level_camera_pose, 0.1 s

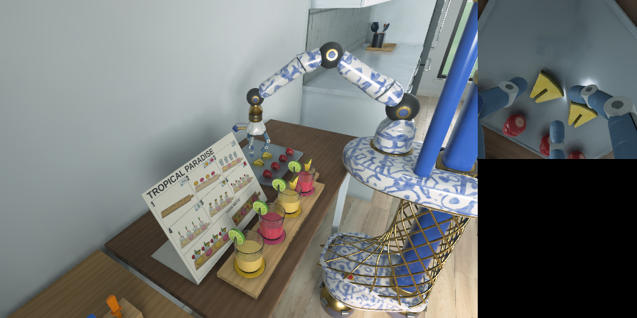R 54 617 1093, 0 100 0, 40 0 92, 52, tips 0 -45 146, 20 11 148, -30 17 147. Base. Camera 691, -2 52 85, 100 4 0
R514654523500600500540500592052t500500500i500500500m500500500 B500500500

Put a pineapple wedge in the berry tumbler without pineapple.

R514654523500600500540500592046t500500501i492496498
